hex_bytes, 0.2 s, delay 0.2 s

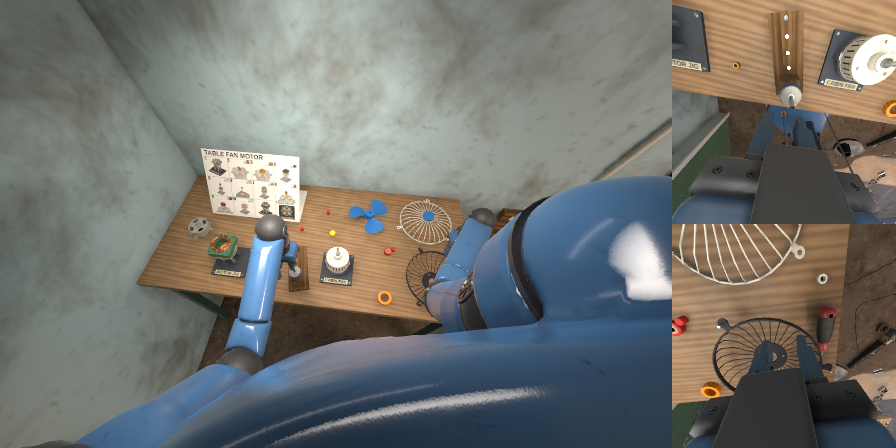R 450 848 412, 0 100 0, 100 0 -8, 36. L -162 746 317, 0 100 0, 99 0 -14, 30. Base. Camera 1757, 0 84 54, 100 0 0

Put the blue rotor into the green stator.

8008008008008008009EA83481882E8037FC818AD9800800800
